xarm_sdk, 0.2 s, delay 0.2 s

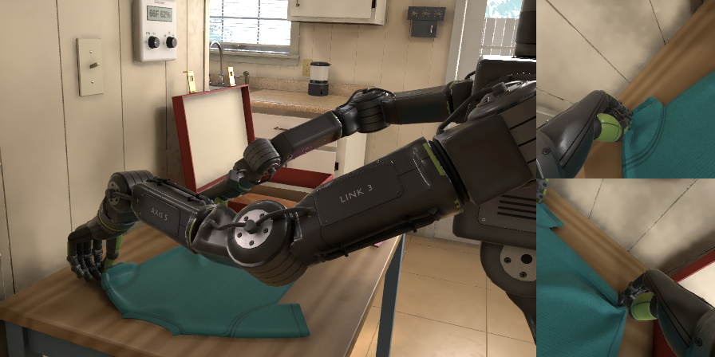R 616 -140 15, 5 -1 -100, 100 -1 5, 0, tips 14 55 118, 21 50 124, 3 56 125, -12 48 122, -28 50 110. L 695 139 16, 5 -1 -100, -96 26 -5, 0, tips 20 -53 119, 22 -62 127, 5 -47 121, -12 -50 122, -27 -52 109. Base. Camera 96 837 461, 35 -90 -27, -93 -38 4
right.set_servo_cartesian([615.5, -140.0, 15.1, 177.1, 0.3, 89.5])
right.set_gripper_position(0)
right.move_thumb(13.9, 55.3, 117.7)
right.move_index(20.9, 49.7, 123.9)
right.move_middle(3.0, 55.8, 125.5)
right.move_ring(-12.2, 48.0, 121.7)
right.move_little(-27.6, 50.4, 109.6)
left.set_servo_cartesian([694.9, 139.0, 16.4, -177.1, 0.4, -105.1])
left.set_gripper_position(0)
left.move_thumb(20.3, -53.0, 119.0)
left.move_index(22.5, -61.9, 126.7)
left.move_middle(4.5, -47.1, 121.1)
left.move_ring(-12.2, -50.4, 121.6)
left.move_little(-27.4, -52.0, 109.1)
base.move(0.0, 0.0, 0.0)

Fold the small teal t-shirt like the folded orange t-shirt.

right.set_servo_cartesian([613.2, -140.1, 20.8, 173.2, 0.3, 89.5])
right.move_thumb(20.2, 74.9, 104.7)
right.move_index(19.7, 32.5, 115.1)
right.move_middle(4.6, 43.2, 119.6)
right.move_ring(-12.2, 47.9, 121.7)
right.move_little(-27.5, 50.4, 109.6)
left.set_servo_cartesian([690.9, 139.1, 33.5, -173.1, 0.9, -104.2])
left.move_thumb(20.4, -75.6, 103.9)
left.move_index(19.3, -34.3, 114.6)
left.move_middle(4.7, -44.6, 119.6)
left.move_ring(-12.2, -50.3, 121.6)
left.move_little(-27.5, -52.4, 109.1)
base.move(0.1, 0.1, 0.0)
